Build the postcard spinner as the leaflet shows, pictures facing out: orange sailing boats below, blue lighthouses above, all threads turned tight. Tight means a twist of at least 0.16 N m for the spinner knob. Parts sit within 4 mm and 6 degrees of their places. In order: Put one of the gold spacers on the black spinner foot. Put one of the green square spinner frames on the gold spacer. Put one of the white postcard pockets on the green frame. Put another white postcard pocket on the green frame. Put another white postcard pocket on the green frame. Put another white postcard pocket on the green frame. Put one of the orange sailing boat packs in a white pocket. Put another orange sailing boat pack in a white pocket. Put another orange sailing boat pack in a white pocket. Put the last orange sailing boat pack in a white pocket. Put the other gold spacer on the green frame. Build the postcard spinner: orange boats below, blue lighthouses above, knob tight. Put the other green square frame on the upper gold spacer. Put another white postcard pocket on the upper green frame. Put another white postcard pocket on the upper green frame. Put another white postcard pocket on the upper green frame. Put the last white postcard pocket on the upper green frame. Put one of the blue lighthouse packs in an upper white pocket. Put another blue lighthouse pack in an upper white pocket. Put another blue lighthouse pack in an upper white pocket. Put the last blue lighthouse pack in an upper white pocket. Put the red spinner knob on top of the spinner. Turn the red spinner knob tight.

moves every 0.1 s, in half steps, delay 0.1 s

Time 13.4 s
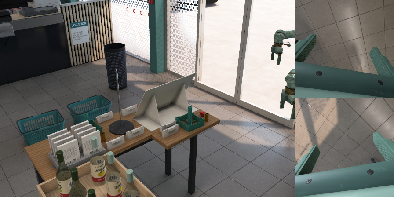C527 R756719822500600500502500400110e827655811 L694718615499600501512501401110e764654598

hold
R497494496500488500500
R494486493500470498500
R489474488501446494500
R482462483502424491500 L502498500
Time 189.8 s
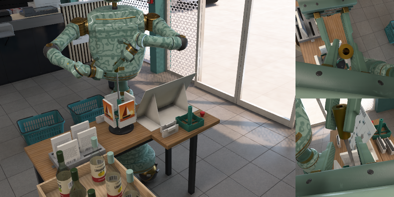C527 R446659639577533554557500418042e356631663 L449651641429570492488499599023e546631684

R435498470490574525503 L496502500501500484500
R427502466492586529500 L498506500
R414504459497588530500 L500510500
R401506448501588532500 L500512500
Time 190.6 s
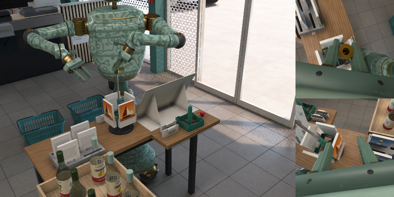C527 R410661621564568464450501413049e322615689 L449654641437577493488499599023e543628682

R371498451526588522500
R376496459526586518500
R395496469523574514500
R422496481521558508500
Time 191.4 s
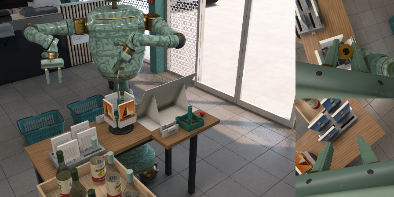C527 R371660609507588453401500486049e321608689 L449655641437577493488499599023e543628682

hold
L500520500500500500506
L500542500500500500508
L500560500500500504500
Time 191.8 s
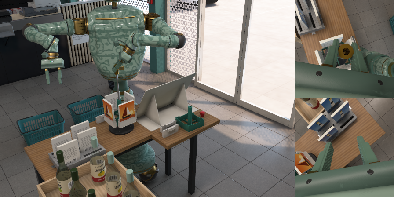C527 R371660609506588453401500487049e322608689 L449656641437577493488499599023e543628682

L500566500499500506500
L498568500499500508500
L498568500499500512500
L498568500499500514500
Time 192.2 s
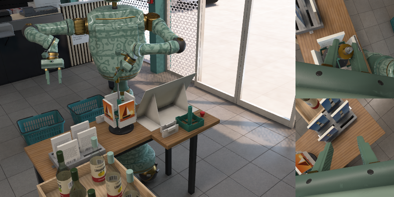C527 R371660609506588453401500487049e322608689 L448670641434575493488499599024e544637685

L498566500499500514500
L500566500499500510500
L500568502499500508500
L500562502
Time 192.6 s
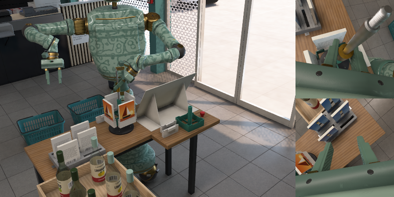C527 R371660609506588453401500487049e322608689 L448684641427568492489499599024e544648690

L500552502
R500498500 L500538502
L500526502
L500512502
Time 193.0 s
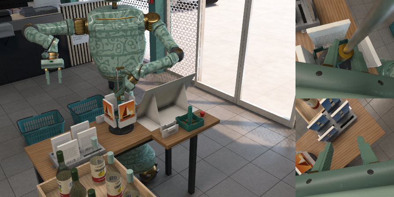C527 R371660609506588454401500487049e322608689 L448696641426567492489499599024e543654693

hold
hold
hold
L500506502502500500518
hold
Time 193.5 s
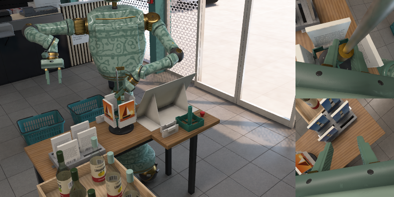C527 R371660609506588453401500487049e322608689 L448697641426566492489500599024e542654693

L500502500500500500500
hold
L504496502
L518486502
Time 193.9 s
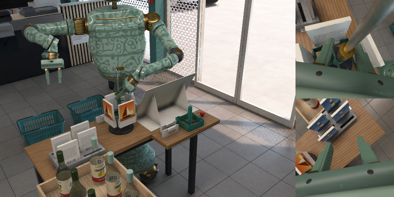C527 R371660609506588454401500487049e322608689 L448698641426566492489499599042e542655693

L535476505
L551468506500498498500
L563466507500496498505
L579460507502494498500
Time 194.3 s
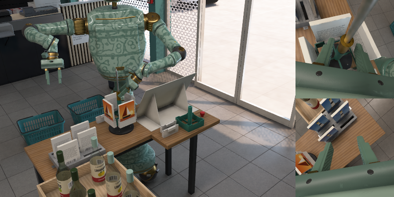C527 R371660609506588453401500487049e322608689 L455693642426567491488499599042e548652695

L597456506502492496505
L613452506501488494500
L623454507501486494500
L627464509502484496500
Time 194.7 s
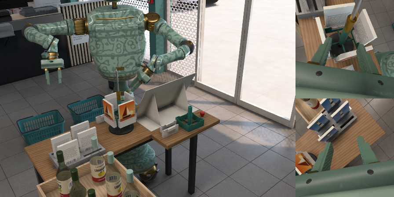C527 R371660609506588454401500487049e322608689 L474684643429569487481500598052e562644704

L631474507502484498503
L633488506500484500500
L635496508500484502500
L633506508500484502500
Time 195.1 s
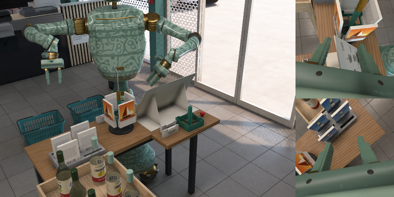C527 R371660609506588453401500487049e322608689 L502679645432570479470500595055e574636719

L631516509498484504500
L629530509498484504500
L623542511498486504500
L617556512497486506500
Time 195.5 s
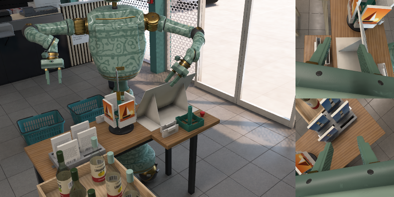C527 R371660609506588453401500487049e322608689 L530682647433568470459499591055e580632733

L611570512497486506500
L604580513497486506500
L591588512496488504500
L575592509496488504500
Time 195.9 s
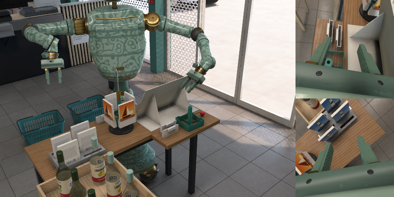C527 R371660609506588453401500487049e322608689 L554696649433564462450499587055e580635736

L554590503496490502500
L522576496
L495556490500498500500
L489530491
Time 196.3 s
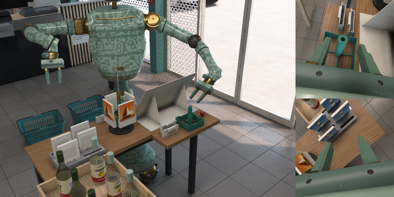C527 R371660609506588453401500487049e322608689 L566713650434561456444500583055e575645731

hold
hold
hold
L489512493
